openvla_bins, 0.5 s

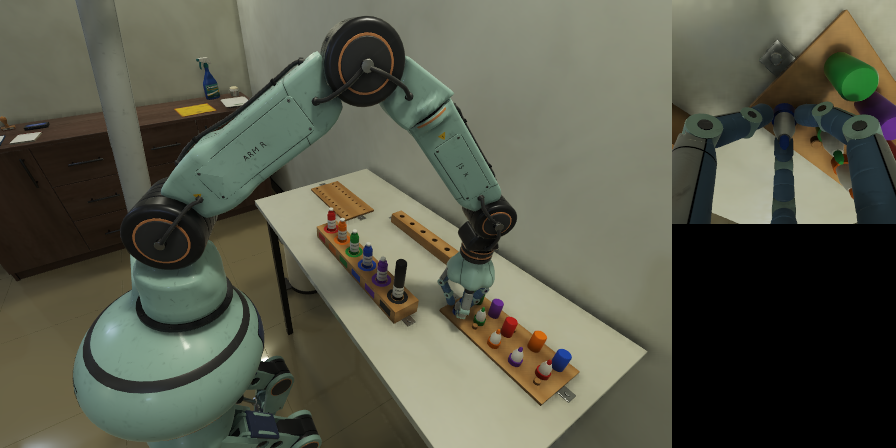R 280 183 728, 2 81 58, 70 40 -59, 22, tips 0 -19 146, 16 10 146, -17 10 146. Base. Camera 609, -2 -82 -58

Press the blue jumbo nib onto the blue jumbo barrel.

128 128 128 128 128 128 2 128 132 127 124 125 126 133 125 126 128 128 128
